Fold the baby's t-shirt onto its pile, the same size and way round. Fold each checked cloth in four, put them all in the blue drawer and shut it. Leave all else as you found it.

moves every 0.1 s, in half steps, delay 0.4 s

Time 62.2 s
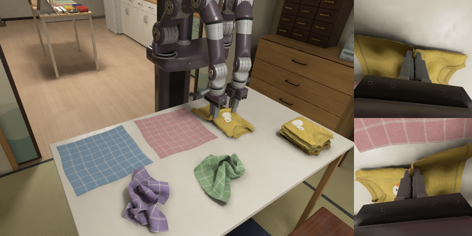C534 R549651483507600505443500582008e527532503 L572651498496600497557499418007e572538539

R500450502 L500450500
R500452502 L500454502
R502454502 L502454502
R502454502498500498500 L502452500498500500500
R504452500 L504452498498500498500
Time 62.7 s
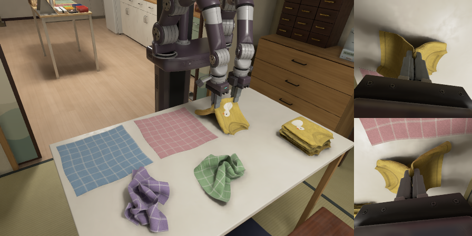C534 R549637483507600505443500582008e522522509 L572637498496600497557499418007e572528545

R506448498498500496500 L506448498496500496500
R508448498496500496500 L506448498
R508448498496500496500 L506448498496500496500
R508450496496500496500 L508450498494500496500
R506454496496500496500 L508454498494500496500
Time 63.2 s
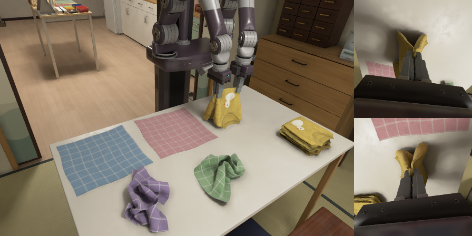C534 R550624482509600504443502582008e517515515 L573624498497600495557498418007e571521551

R508460498496500496500 L508460498496500496500
R506468498496500496500 L506466498496500496500
R504476498496500496500 L504474498496500498500
R502484500 L502484500
R502492502 L502492502
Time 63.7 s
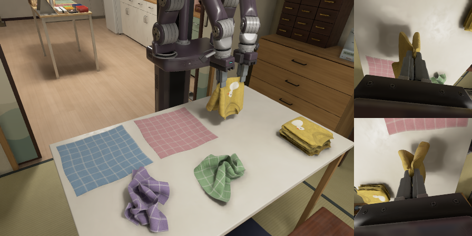C534 R552611481513599500443507582008e512508521 L575611497501600491557492418007e571514558

hold
hold
hold
hold
hold
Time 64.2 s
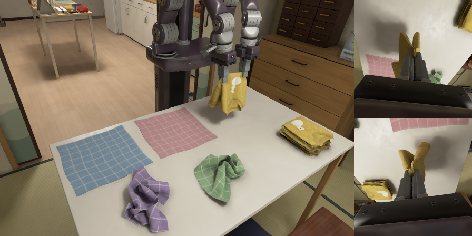C534 R553606481515599498443510582008e510506524 L576606496502599489557490418007e571512561

hold
hold
hold
hold
hold
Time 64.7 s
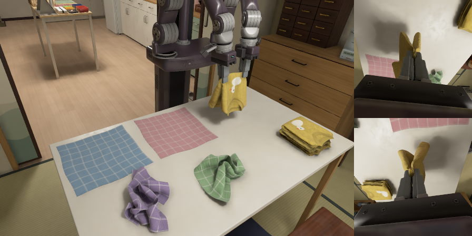C534 R553606481515599498443510582008e510506524 L576606496502599489557490418007e571512561

hold
hold
hold
hold
hold
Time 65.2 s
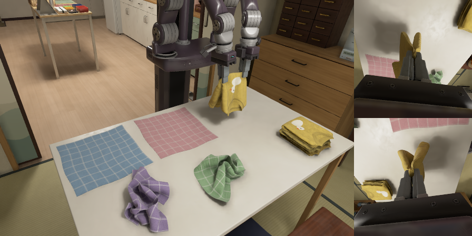C534 R553606481515599498443510582008e510506524 L576606496502599489557490418007e571512561

hold
R500498502
R506496502498500498500 L506496500498500498500
R514494502496500496500 L514494500496500496500
R524492500492500494500 L524492500492500494500
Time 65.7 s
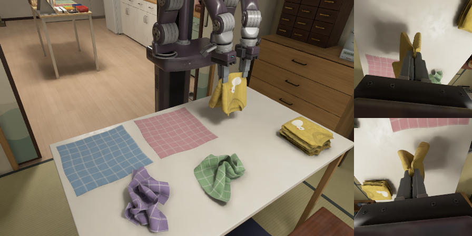C534 R553606481515599498443510582008e510506524 L576606496502599489557490418007e571512561

R536490498490500492500 L536490500490500494500
R548488498488500490500 L548488498488500492500
R556486497486500490500 L556486497484502490500
R562484495484500488500 L564482495482502486500
R568482493482500484500 L570480495482500486500
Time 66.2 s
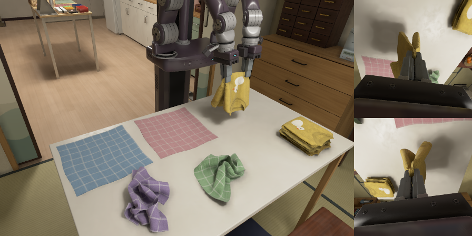C534 R558605480518598493444516581008e511506525 L581605496505599484556484419007e572511563

R574480491480500484500 L574480491480500486500
R576480489480500484500 L576480491480500484500
R580480487478500482500 L580480489478500482500
R578482485478500482500 L580480487478500482500
R576480483478500482500 L576480483478500484500
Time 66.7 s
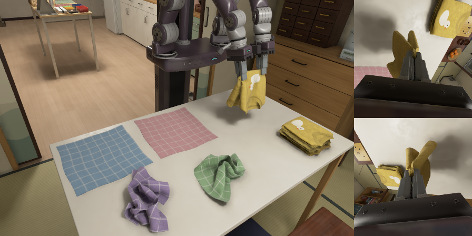C534 R574602478528594480446532578008e515507527 L597601494514594470553467422007e576509567

R574482481478500482500 L574480481478500484500
R568482479478500484500 L570482479478500484500
R562484477480500484500 L564484479480500486500
R554486475482500486500 L556486477482500488500
R546490470482502488500 L550488473482500488500
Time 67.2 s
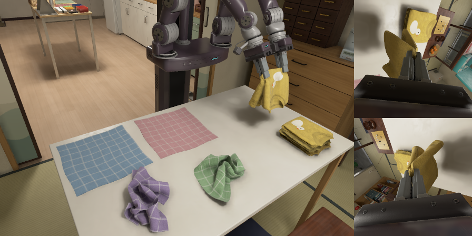C534 R595597473542583463453554569008e523510528 L618597489526584452547445431007e581509569

R542494464482502488500 L544494466484500488500
R538498460484500488500 L542496462484500488500
R538502456484500488500 L542500460484500490500
R540506452484502488500 L544504456484500490500
R543508448484502490500 L545510450484502488500
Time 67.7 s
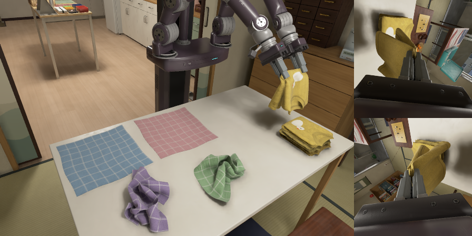C534 R611594466550570450460570559008e530518527 L634594481535571439539429441007e587513567

R543510446484500490500 L547512450484502488500
R543512446484500488500 L547512450484500490500
R543514446484502488500 L545512450484500490500
R539514448484502490500 L541514450486500490500
R537514450486500490500 L538514452486500490500
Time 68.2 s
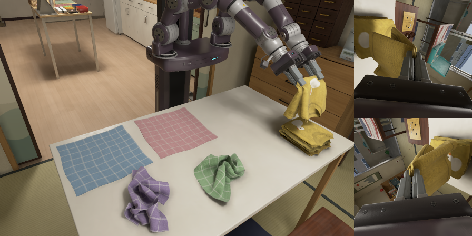C534 R623596454556558441468581549008e536532522 L646596468541558429531419451007e591528562

R534514452488500492500 L536512456486500492500
R530512456488502492500 L532512462488500492500
R524510464488502492500 L526510468490500494500
R518508470490500494500 L520510474492500496500
R510504480494500496500 L514504482494500496500
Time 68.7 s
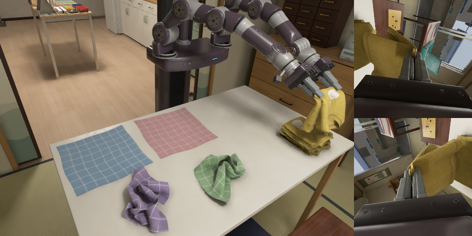C534 R636601439561545434475589538008e545554514 L659601453545544422524410463007e599549553

R504502486 L508502488496500496500
hold
R496498500498500498500
R496498502
hold
